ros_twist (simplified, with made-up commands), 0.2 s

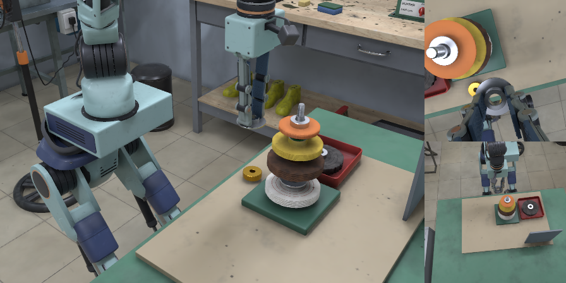R 498 -40 221, 0 0 -100, -1 -100 0, 29. Base. Camera 922 -691 630, -53 67 -53, 78 62 0

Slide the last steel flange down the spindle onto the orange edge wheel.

twist: {linear: {x: 0.105, y: 0.058, z: 0.185}, angular: {x: 0.00, y: 0.00, z: 0.00}}
gripper: {position: 0.000}
cmd_vel: {linear: {x: 0.000, y: 0.000}, angular: {z: 0.00}}
